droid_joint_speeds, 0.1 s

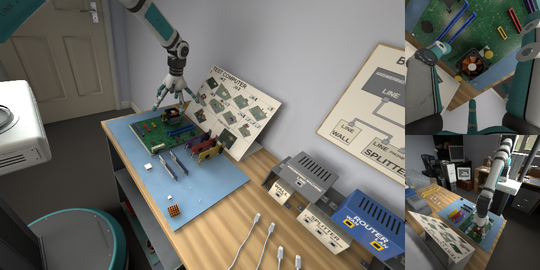R joints -9 42 88 0 50 -75, 652 97 113, 0 0 -100, 10 100 0, 137, tips 0 -74 147, 112 -36 129, 45 63 147, -46 63 147, -113 -37 129. Torso joints 672. Base. Camera 206 -556 581, 57 54 -62, 77 -62 17

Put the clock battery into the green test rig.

[-0.05, 0.03, -0.11, -0.01, 0.08, 0.29, 0.23, 0.000, 0.032, 0.001, 0.000, 0.000, 0.000, -0.020, -0.026, 0.000, 0.019, -0.026, 0.000, 0.000, 0.000, 0.000, 0.000, 0.000, 0.000, 0.00]
